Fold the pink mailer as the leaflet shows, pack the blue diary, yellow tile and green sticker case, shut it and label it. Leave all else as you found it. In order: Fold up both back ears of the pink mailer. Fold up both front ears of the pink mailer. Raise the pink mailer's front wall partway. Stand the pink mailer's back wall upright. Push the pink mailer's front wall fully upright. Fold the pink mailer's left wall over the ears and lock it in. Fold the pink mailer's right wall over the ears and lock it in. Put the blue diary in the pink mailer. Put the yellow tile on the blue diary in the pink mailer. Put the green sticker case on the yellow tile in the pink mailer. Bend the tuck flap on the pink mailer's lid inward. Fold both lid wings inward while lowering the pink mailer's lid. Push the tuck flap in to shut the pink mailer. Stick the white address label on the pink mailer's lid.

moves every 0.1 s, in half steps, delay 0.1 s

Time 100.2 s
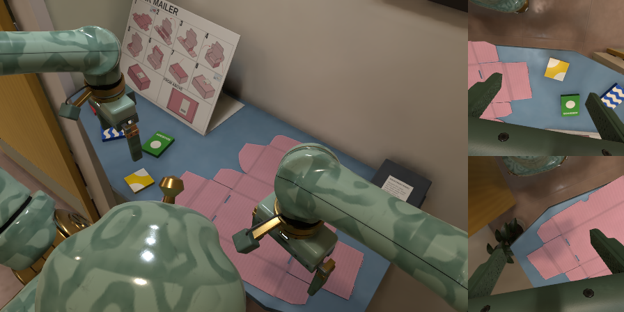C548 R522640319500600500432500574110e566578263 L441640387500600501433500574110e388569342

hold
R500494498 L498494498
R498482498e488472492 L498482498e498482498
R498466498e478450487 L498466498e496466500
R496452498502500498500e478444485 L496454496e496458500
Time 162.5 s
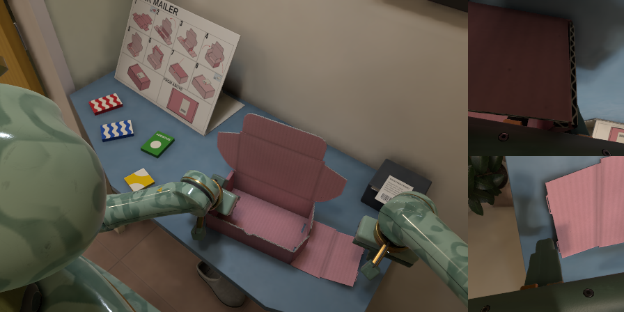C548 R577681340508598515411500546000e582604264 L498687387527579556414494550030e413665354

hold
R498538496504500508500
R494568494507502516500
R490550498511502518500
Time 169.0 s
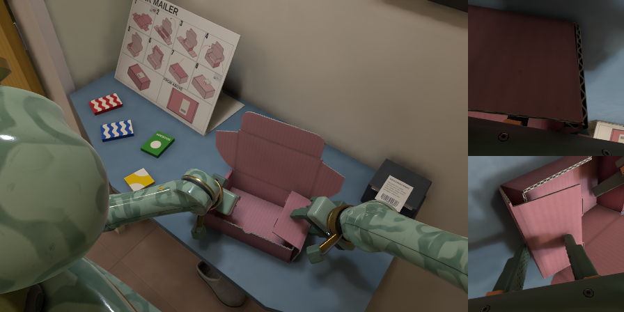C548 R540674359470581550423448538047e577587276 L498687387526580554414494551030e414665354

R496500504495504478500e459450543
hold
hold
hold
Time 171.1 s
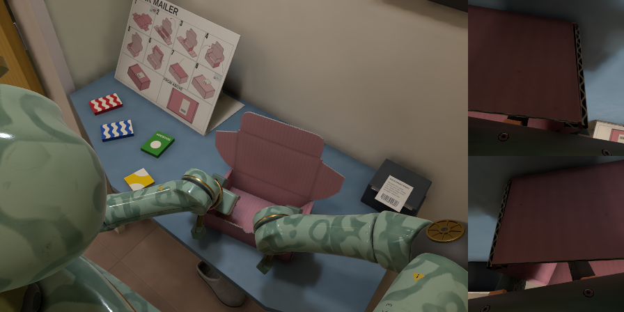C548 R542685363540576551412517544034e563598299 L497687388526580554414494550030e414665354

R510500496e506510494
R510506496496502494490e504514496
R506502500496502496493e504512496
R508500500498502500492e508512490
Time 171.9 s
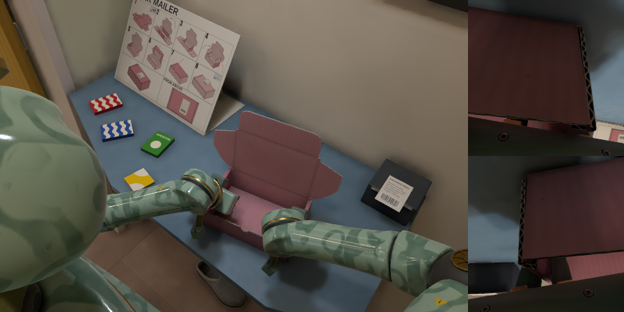C548 R543684362535577553411511543011e569603293 L497687388526580554414494550030e414665354

R510510498
R510508500
hold
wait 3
R510514500496502492509
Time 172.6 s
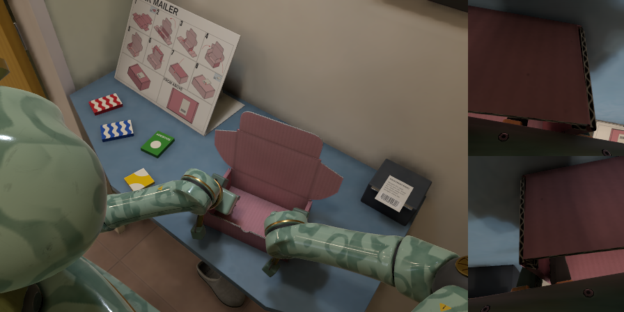C548 R543685362533578554411508544010e570604291 L497687388526580554414494550030e414665354

R510518500496502494500
R510522500498504496509
R508524500
R508522498498502500500
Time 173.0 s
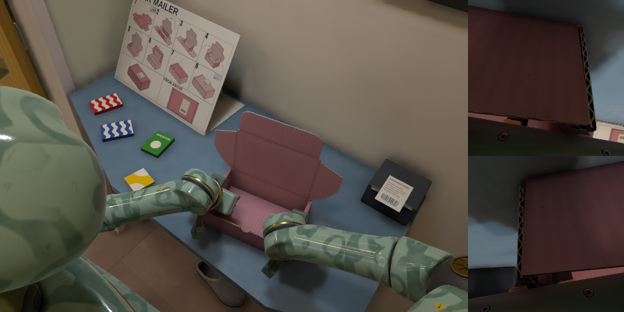C548 R543687363535577553411509545013e569605292 L497687388526580554414494550030e414665354

R508524500
R508524500500500498500
R508522500
R508524500
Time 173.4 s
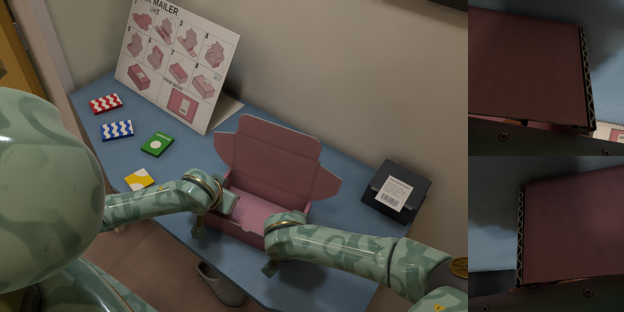C548 R543688362534578552411509545012e569606292 L497687388526580554414494550030e414665354

R508524500502500496512
R510526500500500492500
R512528500498500488518
hold
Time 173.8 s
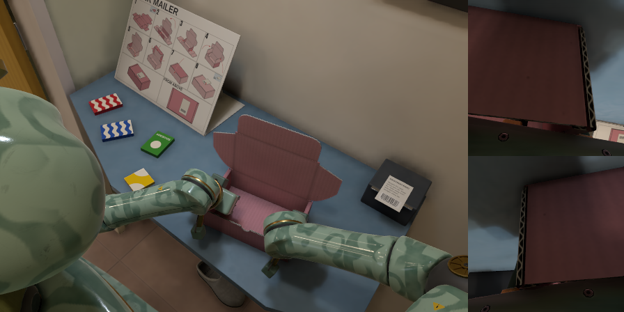C548 R544688362535579550411511545031e569606292 L497687388526580555414494550030e414665354

R508524504504500492500
R508524504
R508524504506500496500
R506516504510500502500
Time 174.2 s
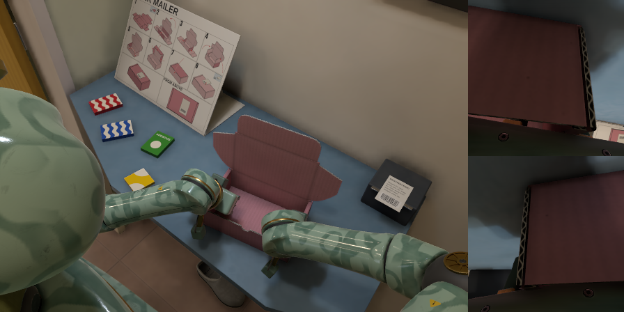C548 R544688362537579549411514544030e568605294 L497687388526580554414494550030e414665354

R504510506514500506500
R504508506512500504500
R506510504
hold
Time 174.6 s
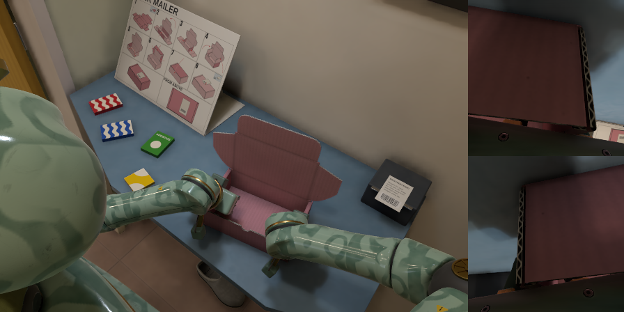C548 R543688362533579552411507545030e569606292 L497687388526580554414494550030e414665354

hold
R504492496e502492496 L494468492
R500472490 L489428480
R494454488 L485404471
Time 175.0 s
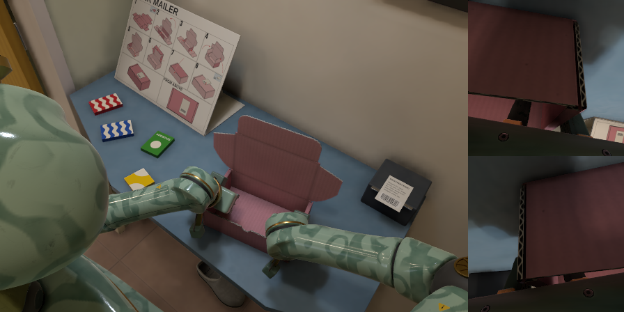C548 R544686362533579552411508545030e570605291 L496682386526580555414494550030e414666353

R491452484502498498500 L475408469
R492452486498492496500 L451430474498506502500
R492454488494482494503 L425458484494510506500
R492454488486462490500e509446478 L410480503494516510500e469522467
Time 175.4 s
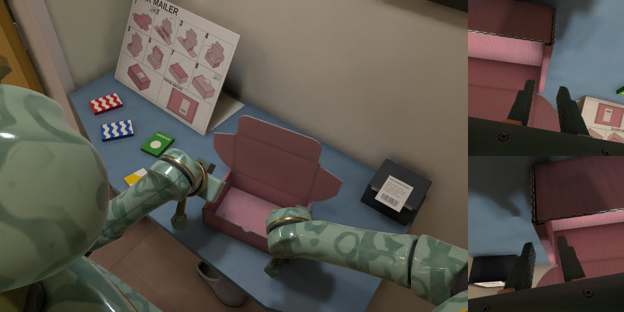C548 R542676358532578554409509541032e572599288 L488665380528580553416494554030e419669345

R494454486479446483509 L407496523492520512500e452512492
R502454488477440481500 L416502549490520512500e447498520
R512456490477436481508 L426504570490522512509e428478562
R524460493477436481500e507456460 L431502576490522512500e405456587
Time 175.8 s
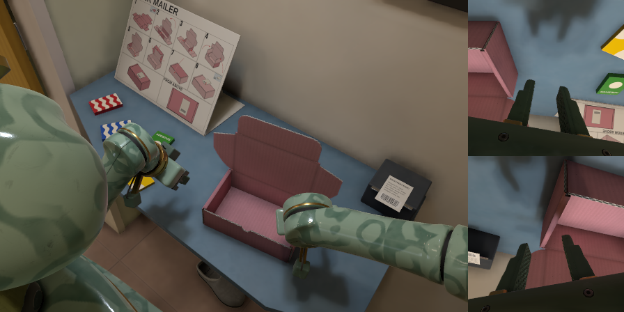C548 R542665356520583552403524499051e574586282 L469664387529586542425492566030e410671343

R532464497477438481508e511480460 L433500576490522510508e397442585
R538470499477438481500e511490470 L433498576490520510500e408438567
R542474499477436479509e505490480 L434500574490520510507e437450544
R544474499477436479500 L433500576490522510500e465464527
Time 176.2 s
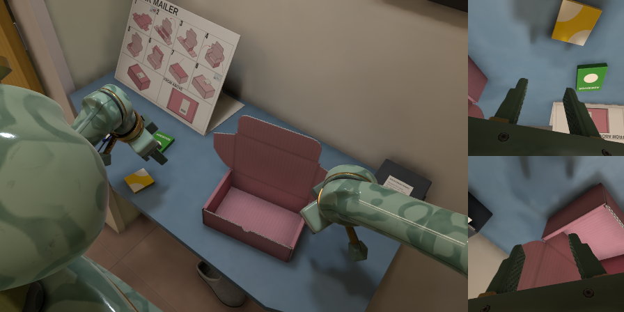C548 R549658355509590542420532450068e576579274 L454664404527591530438492578055e389660360

R542474499477438479508 L435500576490522510508e481472523
R542474501477436479500 L433502576492522512500
R538478499479440481500 L433502576492522512508e481458533
R522486499486464490500 L433500576490520512500
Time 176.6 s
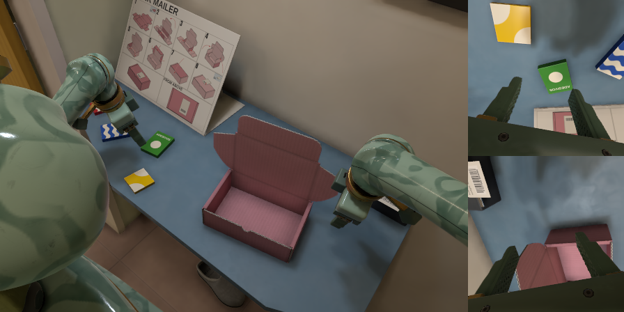C548 R559652355505596529458528414075e576578273 L439665421524596518453495588071e384652366

R506496498494488496500 L433500576492520512508
L436502574492520510500
L438506572494516508507e517458533
L446526558498510506500
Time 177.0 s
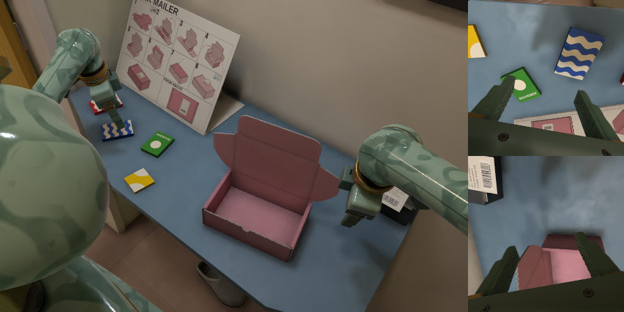C548 R561651355505597525469525408075e576578274 L425665438519598506467501594086e384642374

L459544541
L477534521
hold
hold
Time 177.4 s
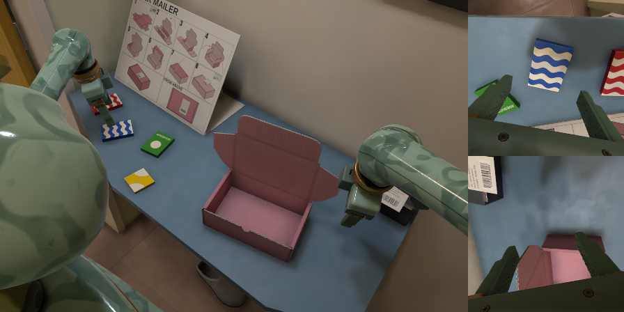C548 R561651355505597525468525409075e576578274 L417672446518598505470501595085e386639377

hold
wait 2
L498500500
R500498498
hold
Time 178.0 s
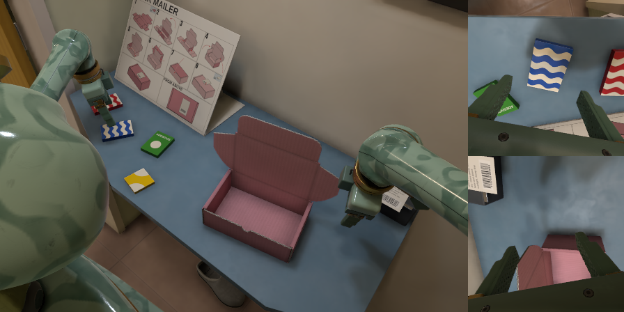C548 R561651355505597525468525409075e576578274 L417672446517598505470500595085e386640377

hold
R500500498
hold
L498514500500500500497
L498540500
L500556500500500502496
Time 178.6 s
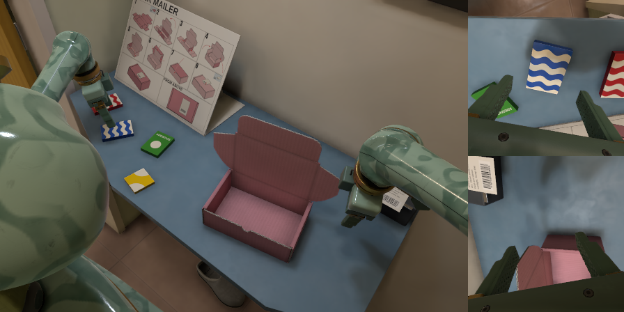C548 R561651355505597525468525409075e576578274 L417674446517598505470500595082e386640377

L504562500
L508554500502500500496
L506540500
L504524500
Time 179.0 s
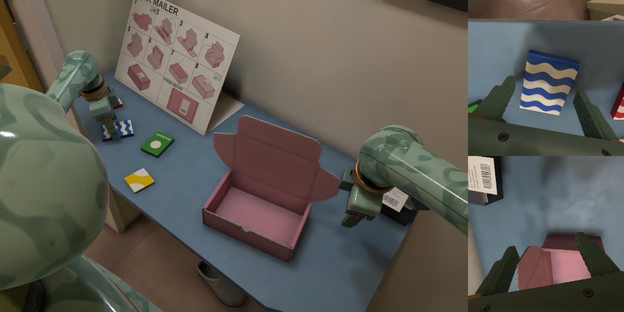C548 R561651355505597525468525409075e576578274 L418687446516599505470500595076e388644375

hold
L500500500
hold
L498498500500500500494
hold
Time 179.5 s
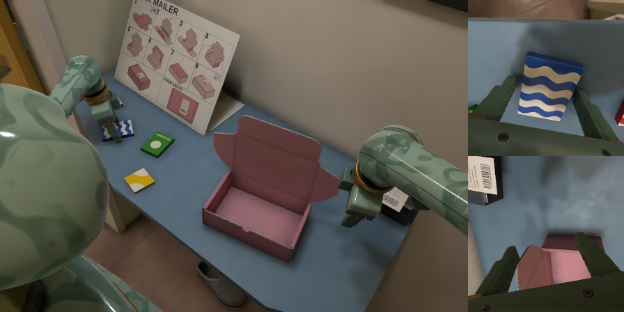C548 R561651355505597525468525409075e576578274 L418689447516598506470500595076e389645374

hold
L500498498500500500494
hold
L500500500500500500494
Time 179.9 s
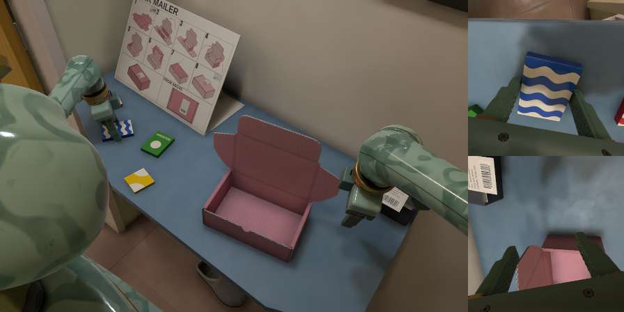C548 R561651355505597525468525409075e576578274 L418689447516599505470500595064e389645374

hold
L500500500500500500494
hold
hold
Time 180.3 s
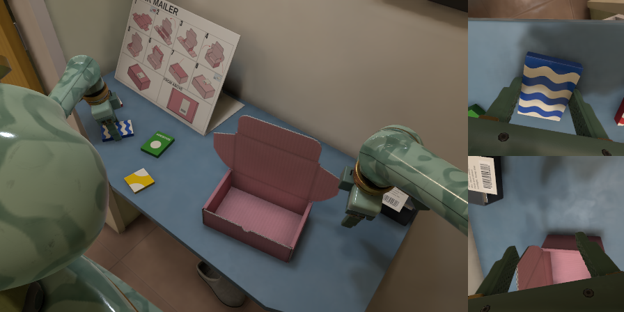C548 R561651355505597525468525409075e576578274 L418689447516599505470500595060e389644374

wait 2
L496454498
L492408494
L501394482
L515404468498496500500
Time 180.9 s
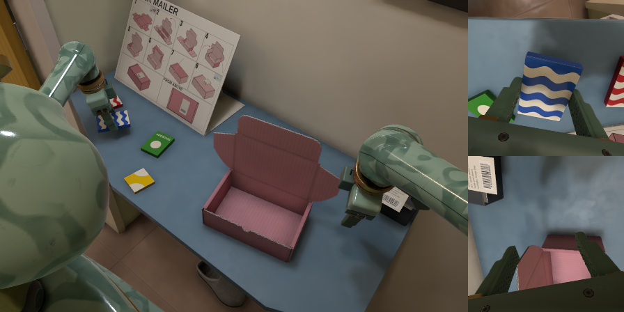C548 R561651355505597525468525409075e576578274 L417676446516598506470499595060e387642375

L540436447498484500500
L560468428500472498500
L569488418500468498500e479514483
L571494416498468498500e488512490
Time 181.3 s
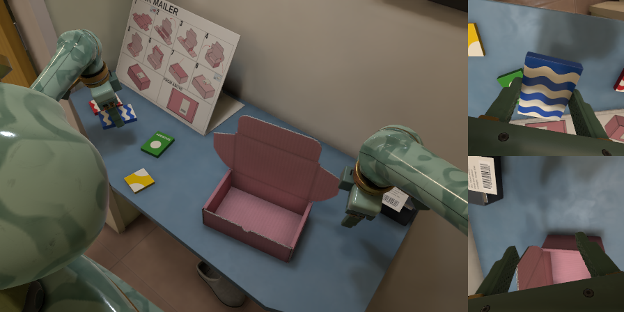C548 R561651355505597525468525409075e576578274 L427665433515598510456498590060e381641374

L573498416498466498500e492504496
L573498416498466498500e500498500
L575496414498466496500e510496506
L575496414498466496500e520494513
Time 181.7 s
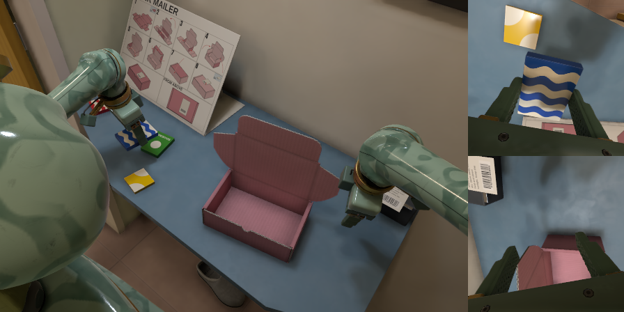C548 R561651355505597525468525409075e576578274 L443664416513598514434498575060e380642373

L573498416498466498500e531492517
L573496416500466498500e543488519
L573496416500466498500e551484522
L573496414500468498500e563482524
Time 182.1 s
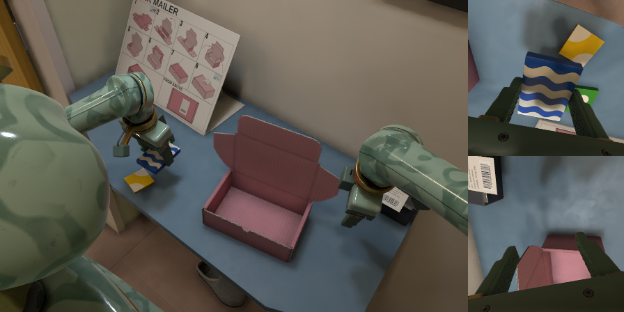C548 R561651355505597525468525409075e576578274 L459664398511598518417499555060e386640377

L573498418498480500500e569484520
L577498422e580486515
L586496433e588478513
L592496447
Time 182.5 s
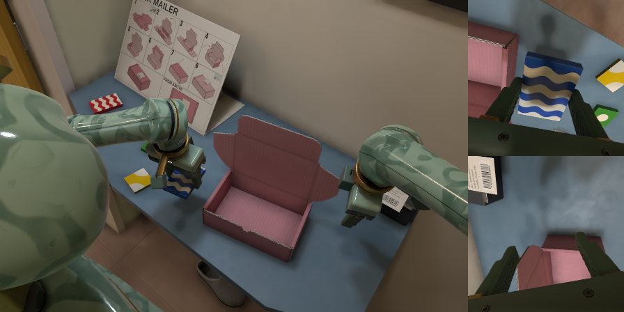C548 R561651355505597525468525409075e576578274 L476664381508598519411499545060e402636381

L599498463
L605498473
L607498478e601504465
L605502479e596512455
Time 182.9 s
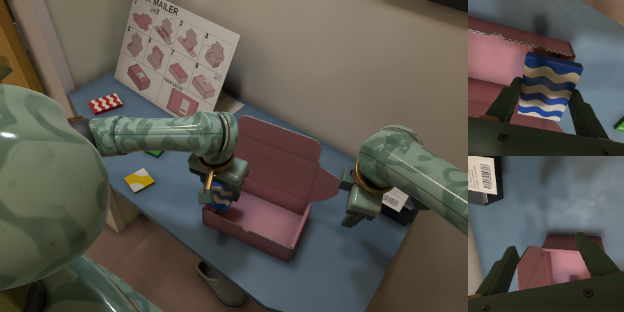C548 R561651355505597525468525409075e576578274 L502664373508598518410499544060e430633378

L590522487
L570538496
L538530501
L512512500
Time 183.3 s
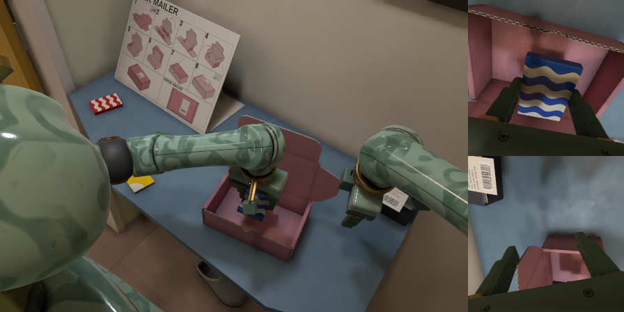C548 R561651355505597525468525409075e576578274 L516669371508598518411499545060e442636370

L500500500
hold
hold
hold
L502540504
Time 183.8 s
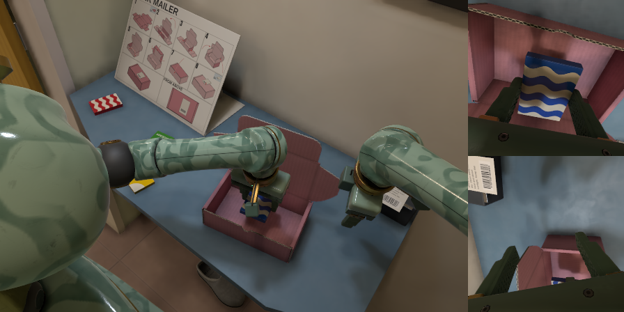C548 R561651355505597525468525409075e576578274 L517670372509598519411500545060e443637369

L504580506
L502582504500500498500
L500562500
L498536500
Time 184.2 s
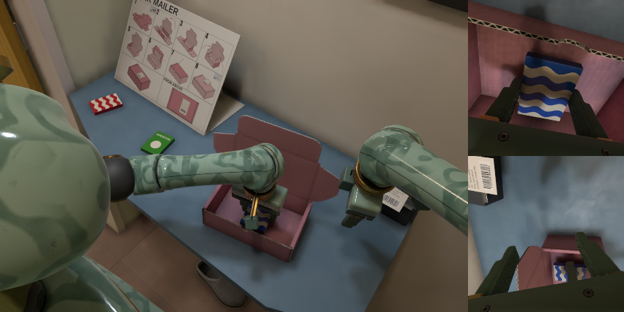C548 R561651355505597525468525409075e576578274 L518684373509598518411500545060e442643365

L498516500500500500518
L498506498500500500500
hold
hold
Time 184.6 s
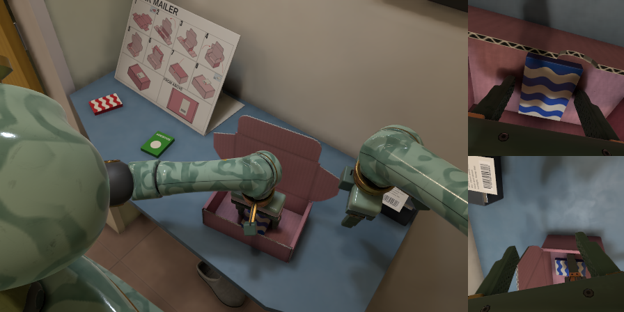C548 R561651355505597525468525409075e576578274 L518688372509598518411500545078e441646364

L500498500
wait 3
L496454496
L492408494
L482394495
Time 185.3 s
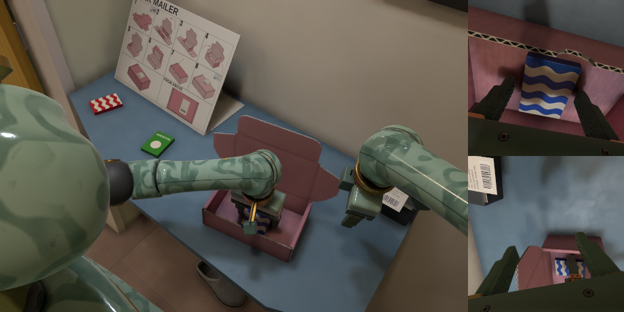C548 R561651355505597525468525409075e576578274 L517684372509598518411500545078e441644365

L466404501
L437438518
L413470531500502502500e424488546
L401490537500510502500e409506535
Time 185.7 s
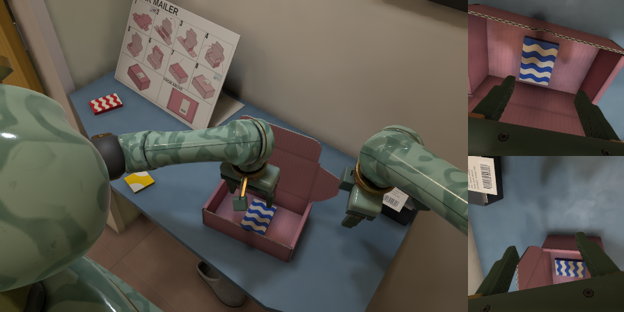C548 R561651355505597525468525409075e576578274 L509665373510598519411500545078e436635374

L397498539498518502500e397512527
L399500539498522502500e395512517
L397502541498524502503e394512509
L397502539498526502500e396512499
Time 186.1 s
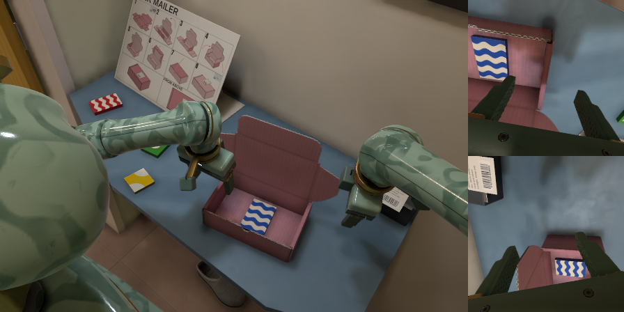C548 R561651355505597525468525409075e576578274 L485664383512598517418500557078e408638380

L397502539498526502500e398510493
L399502539500526504500e402506485
L397502541500526504500e405504479
L397500541498522502500e405500475
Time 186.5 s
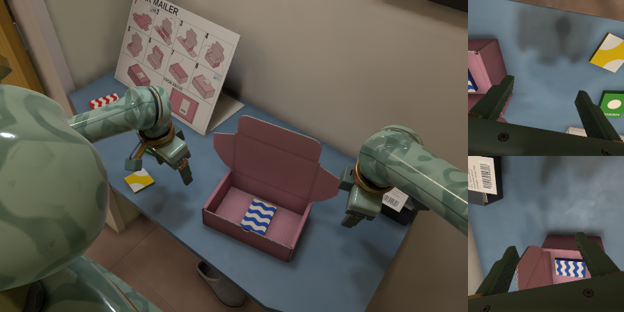C548 R561651355505597525468525409075e576578274 L465665390513598513429500571081e392640378

L401506537498516502500e411498471
L415526531500510502500e429510462
L433542522e447522456
L462530511
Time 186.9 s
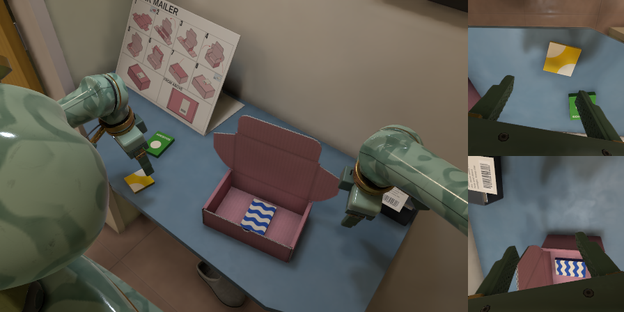C548 R561651355505597525468525409075e576578274 L444667398514598510439501579081e373641370

hold
hold
hold
L502528500
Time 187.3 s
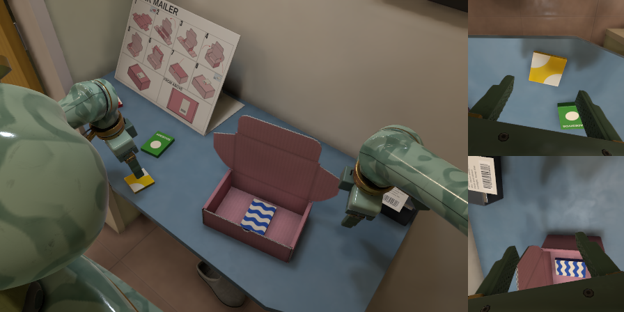C548 R561651355505597525468525409075e576578274 L440671399514599510439500579081e370643367

L506556500502500500495
L508564502e517550467
L508560504500498500496e519546467
L506550504
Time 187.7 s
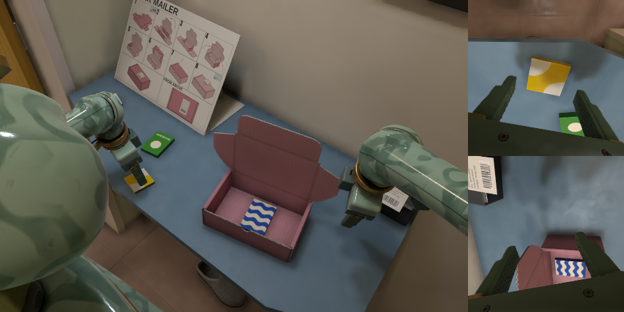C548 R561651355505597525468525409075e576578274 L441681400514598511439500579076e372650362

L504534502502500500500
L502518500
hold
hold
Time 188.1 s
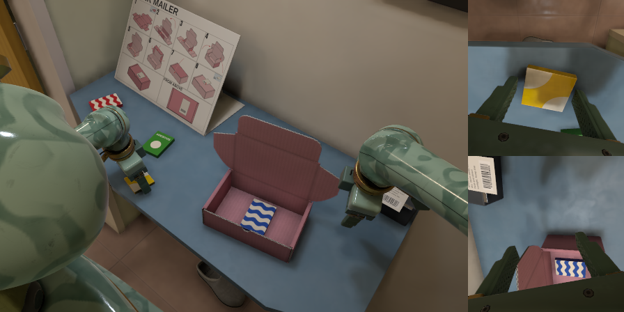C548 R561651355505597525468525409075e576578274 L442689400514598511439500579072e374655358

L500498500500500500494
hold
L500498498500500500494
hold
